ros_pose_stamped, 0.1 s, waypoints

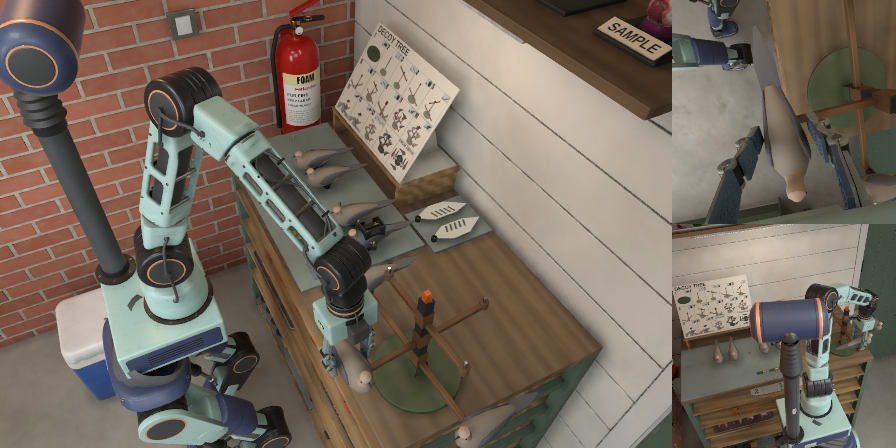R 285 -321 187, 5 0 -100, 100 7 5, 63. Base. Camera 35 -785 1092, 30 63 -72, 90 -43 0
pose: {position: {x: 0.2851, y: -0.3213, z: 0.1866}, orientation: {x: 0.681, y: 0.732, z: 0.017, w: 0.021}}
gripper: {position: 0.0628}
base: {forward: 0.0000, left: 0.0000, turn_left: 0.000}

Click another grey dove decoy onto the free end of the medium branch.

pose: {position: {x: 0.2851, y: -0.3213, z: 0.2066}, orientation: {x: 0.680, y: 0.732, z: 0.016, w: 0.022}}
